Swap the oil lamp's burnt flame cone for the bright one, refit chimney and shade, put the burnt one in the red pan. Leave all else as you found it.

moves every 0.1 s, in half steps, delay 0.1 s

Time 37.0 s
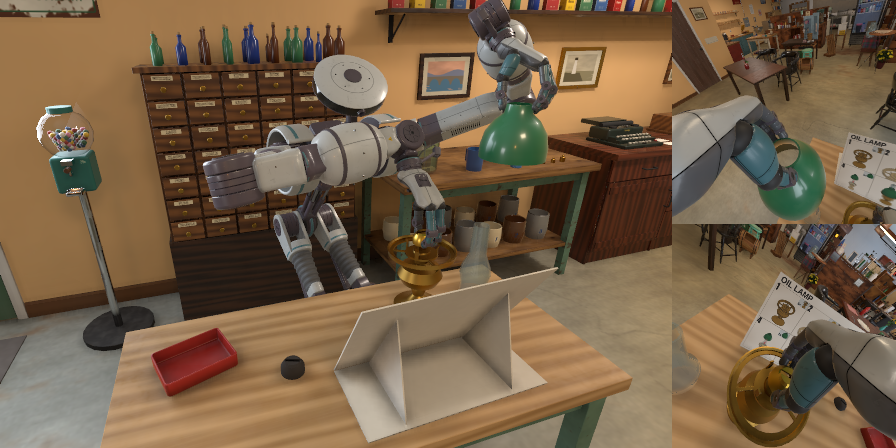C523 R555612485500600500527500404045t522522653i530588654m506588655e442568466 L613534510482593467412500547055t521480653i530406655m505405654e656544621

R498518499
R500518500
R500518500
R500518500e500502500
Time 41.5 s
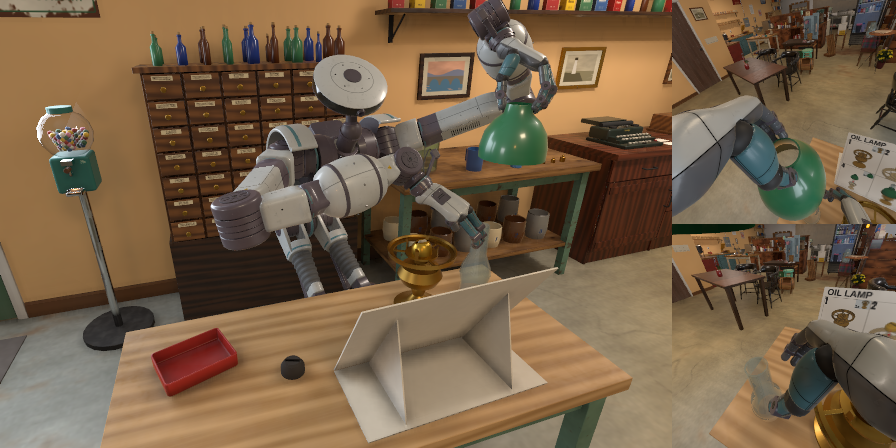C523 R588617500549584524544500410071t522512653i530603655m506603655e444590464 L613534511483593467412500547055t521480653i530406655m505405654e656544621

R548534521t500504500i500495500m500495500e558516497
R538530518t500504500i500495500m500495500e547518500
R527520514t500504500i500495500m500495500
R516512508t500504500i500495500m500495500
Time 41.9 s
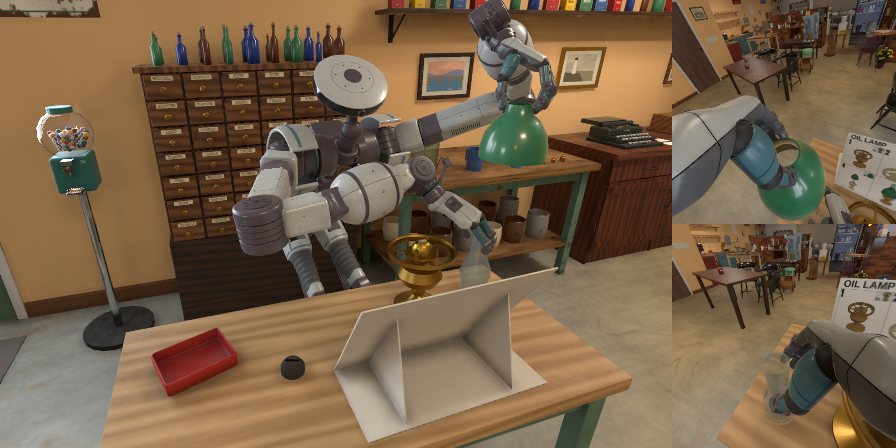C523 R597624504549584524544500410059t522517653i530596655m506597655e456593464 L613534511482593467412500547055t521480653i530406655m505405654e656544621

R507506505t500504500i500495500m500495500
Rt500504500i500495500m500495500
Rt500504500i500495500m500495500
Rt500504500i500495500m500495500
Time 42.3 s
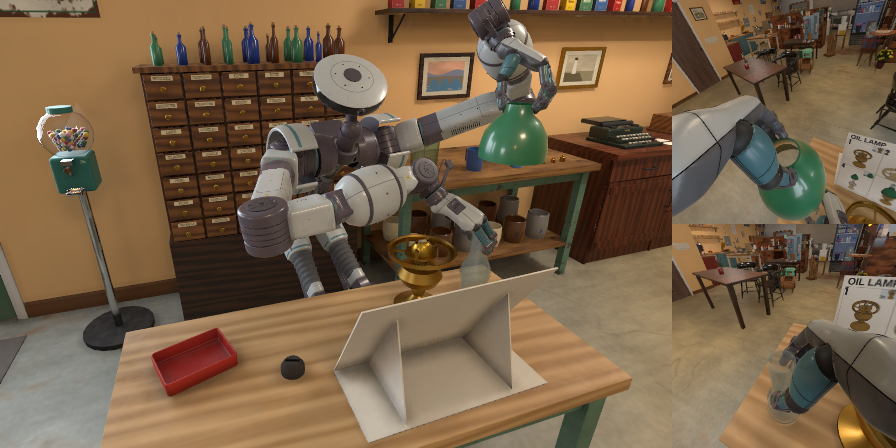C523 R599625505549584524544500410048t522522653i530590655m506590655e458595464 L613534511483593467412500547055t521480653i530406655m505405654e656544621

Rt499505500i500495500m500495500
Rt499505500i500495500m500495500
Rt500499500i499500500m500494500
Rt500505499i500496499m500498499
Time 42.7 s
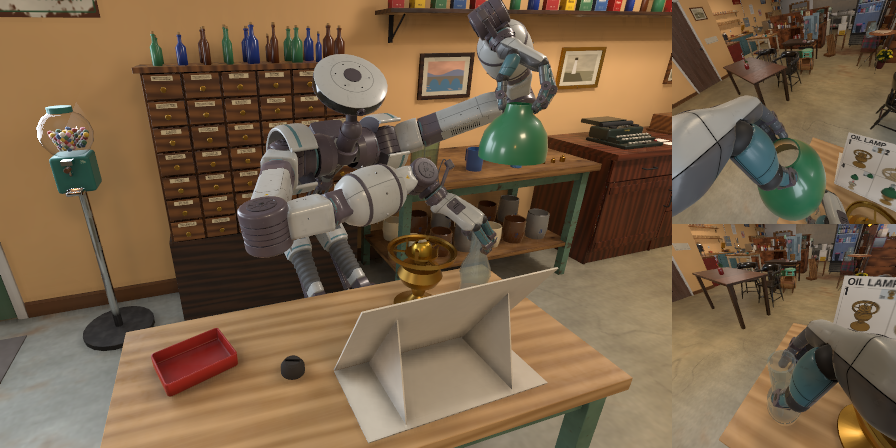C523 R599625505549584523544500410041t521524654i530586655m506585655e458595464 L613534511482593467412500547055t521480653i530406655m505405654e656544621

Rt501516497i500491498m500496498
Rt502525494i500486496m500495497
Rt501519496i499489497m500495498
Rt501519496i499487497m500493498
hold
R500494500t502520496i500486497
R500484500
